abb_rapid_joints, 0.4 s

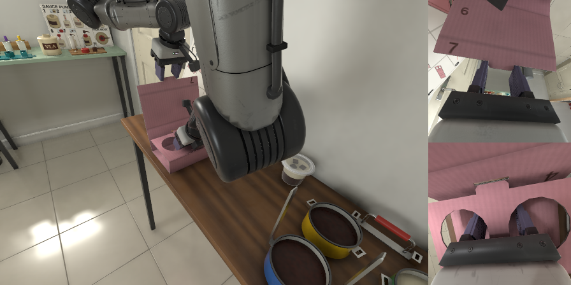R joints 13 11 -70 71 43 -38 -42, 282 73 22, 1 57 -82, 100 -3 0, 56. L joints 21 35 -68 122 25 -115 -20, 284 179 229, 1 35 -94, -100 2 0, 43. Torso joints 642. Base. Camera -22 -398 441, 55 59 -59, 77 -63 8
T_ROB_R: MoveAbsJ [13.4,10.7,-69.8,71.2,42.6,-37.5,-42.2], vmax, fine, tool0;
T_ROB_R: g_MoveTo 55.8;
T_ROB_L: MoveAbsJ [21.4,34.9,-68.1,122.3,25.4,-115.5,-20.5], vmax, fine, tool0;
T_ROB_L: g_MoveTo 42.8;
Set_torso [642.3];
Set_base [0.0,0.0,0.0];

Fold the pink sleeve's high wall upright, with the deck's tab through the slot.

T_ROB_R: MoveAbsJ [13.5,10.5,-69.9,70.3,43.1,-37.0,-42.8], vmax, fine, tool0;
T_ROB_R: g_MoveTo 55.9;
T_ROB_L: MoveAbsJ [30.7,30.5,-78.7,120.8,32.5,-115.5,-10.3], vmax, fine, tool0;
T_ROB_L: g_MoveTo 30.2;
Set_torso [640.9];
Set_base [0.0,0.1,0.0];
